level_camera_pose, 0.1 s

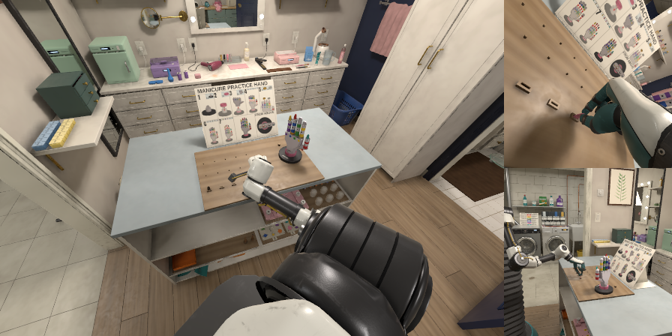R 32 631 559, 19 96 21, -24 -16 96, 0, tips 15 39 124, 16 53 126, 6 44 74, -10 40 65, -21 39 59. Base. Head -48 46. Camera 677, 1 73 69, 100 -1 0
R508658390519596521476484596000t500500500i500500500m500500500r500500500l500500500 B500500500 E500500

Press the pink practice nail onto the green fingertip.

R508653390519596520478484596000t501510496i502488495m501500497r500500497l501500497 E501500
